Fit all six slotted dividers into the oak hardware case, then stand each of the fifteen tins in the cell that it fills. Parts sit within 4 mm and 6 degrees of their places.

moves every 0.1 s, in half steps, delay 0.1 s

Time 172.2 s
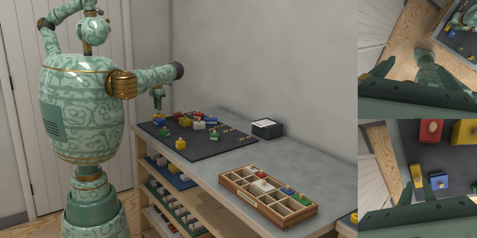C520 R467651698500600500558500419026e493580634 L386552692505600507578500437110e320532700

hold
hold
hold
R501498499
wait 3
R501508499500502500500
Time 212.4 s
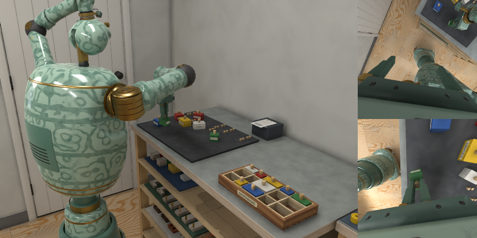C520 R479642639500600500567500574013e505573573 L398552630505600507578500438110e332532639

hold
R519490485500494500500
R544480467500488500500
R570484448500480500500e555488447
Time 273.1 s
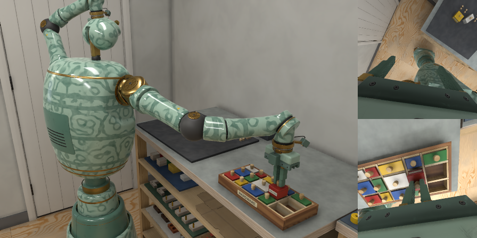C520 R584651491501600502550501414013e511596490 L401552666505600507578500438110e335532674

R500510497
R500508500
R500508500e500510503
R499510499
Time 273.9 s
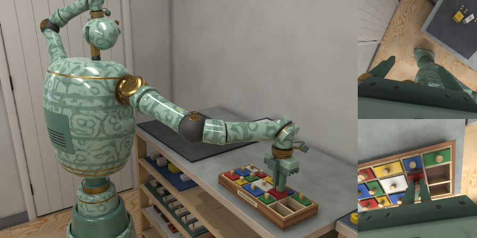C520 R584656491501600502550501414013e511598491 L401552666505600507578500438110e335532674

R499510499
R500510500
R500508500
R500504500
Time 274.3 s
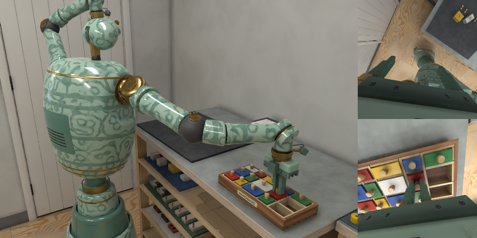C520 R584658491501600502550501413013e511598491 L401552666505600507578500438110e335532674

R500502500500500500512
hold
hold
hold
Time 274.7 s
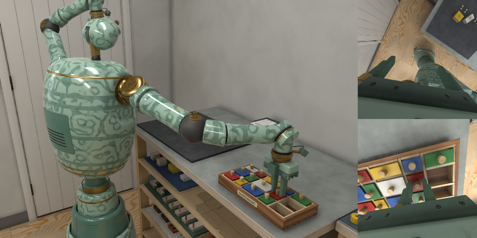C520 R584659491501600502550501413025e512598491 L401552666505600507578500438110e335532674

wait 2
R499470501500500500503
R498446514
R492452555
R487468597500502500500
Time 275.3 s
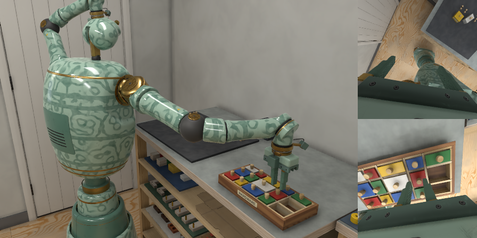C520 R583651497502600502550501414028e511596490 L401552665505600507578500438110e335532674

R482486617e503498503
R477496621
R475500624
R472502624501502501500
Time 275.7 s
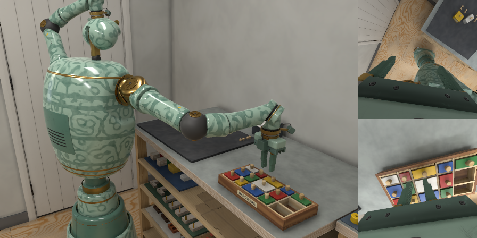C520 R578649526501600501549500413028e513594491 L401552665505600507578500438110e335532674

R471500626
R470500623
R466500624
R465500623503502500500
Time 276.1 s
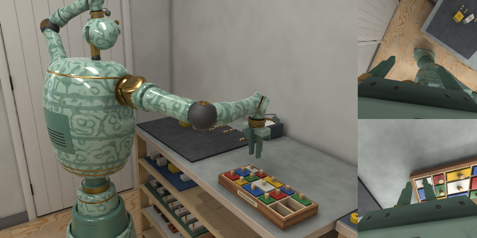C520 R572649549501600501548500413028e521587499 L401552666505600507578500438110e335532674

R463500622
R459500620
R456500620
R455500622
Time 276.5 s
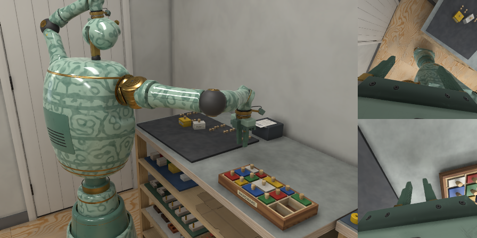C520 R563649576501600501548500412028e530580513 L401552666505600508578500438110e335532674

R455500619
R452500616500502500500
R449500616
R448498618503502500500
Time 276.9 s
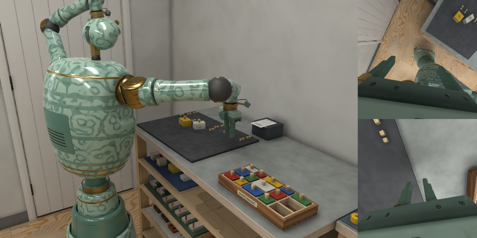C520 R553649601501600500547499412028e536575534 L401552666505600508578500438110e335532674

R446498614
R443500614
R442500612e491488609
R439498613e481488614
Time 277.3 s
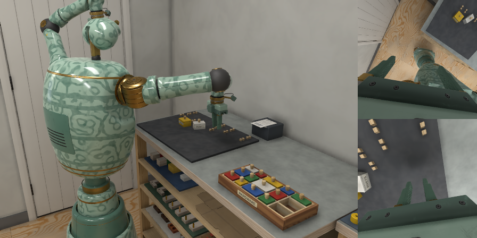C520 R541649626501600500546500411028e536572558 L401552666505600507578500438110e335532674

R438498611503502500500e474494607
R433498610
R434498606
R433498607500502500500
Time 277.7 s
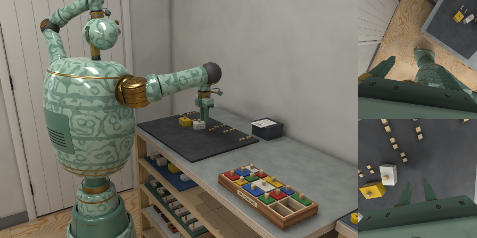C520 R527649650500600500545500411028e529572581 L401552666505600507578500438110e335532674

R430500607
R429500603
R435500590
R443502576
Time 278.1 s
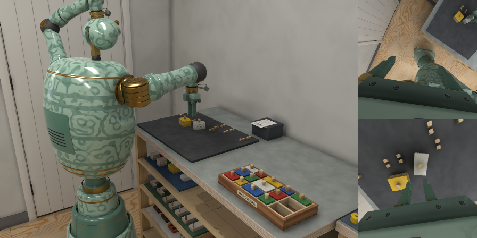C520 R512649672500600499545499410028e514576603 L401552666505600507578500438110e335532674

R458506557
R476508535
R488506516503502500500
hold
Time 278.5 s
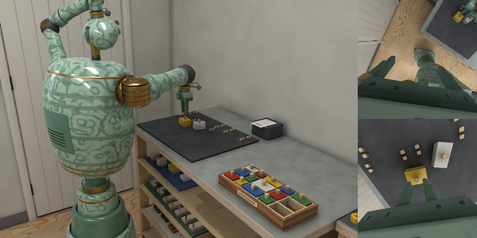C520 R505651680500600499544500410028e506580610 L401552666505600507578500438110e335532674

hold
hold
R501510501
R504522501500502500500
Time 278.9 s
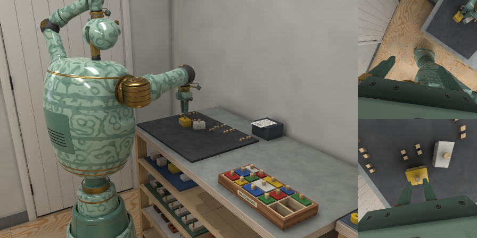C520 R506651681500600500544500410028e506581610 L401552666505600507578500438110e335532674

R503530500
R501530499
R499522499
R500510500e496500502
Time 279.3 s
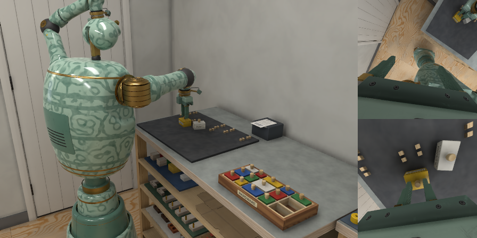C520 R506658681500600500543500410028e505585611 L401552666505600507578500438110e335532674

R500504500
hold
hold
R501498499501500499471
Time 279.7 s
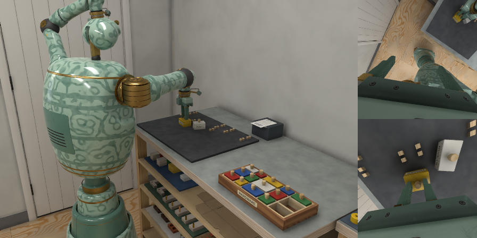C520 R506658681500600500543500410028e504584611 L401552666505600507578500438110e335532674

hold
R499498499500500500500
hold
R500496500
R500486500
